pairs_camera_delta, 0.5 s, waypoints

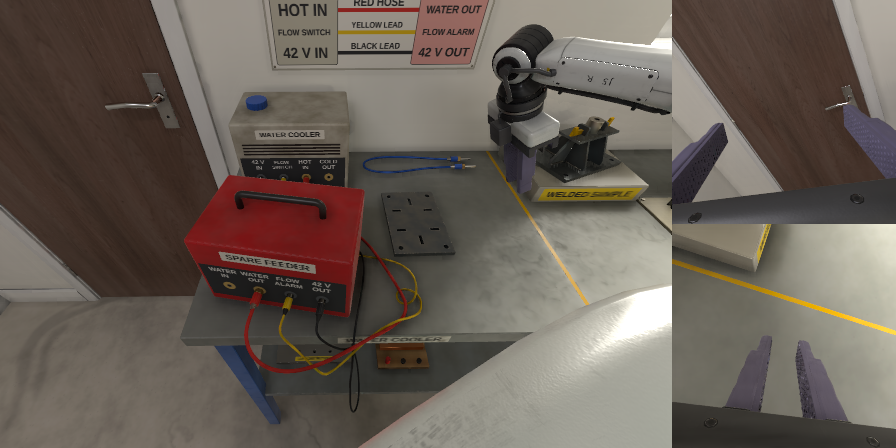R 373 -88 618, 39 61 69, 17 69 -71, 27. L -426 -85 38, -36 -56 75, 90 0 43, 128. Base. Head -29 46. Camera 1364, 0 -69 -72

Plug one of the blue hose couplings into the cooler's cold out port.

R: position x=+18 y=-11 z=+16 rotation rx=+1.7 ry=+1.4 rz=+1.0 | L: position x=+0 y=+0 z=+0 | base forward=+0 left=+0 turn_left=+0.0
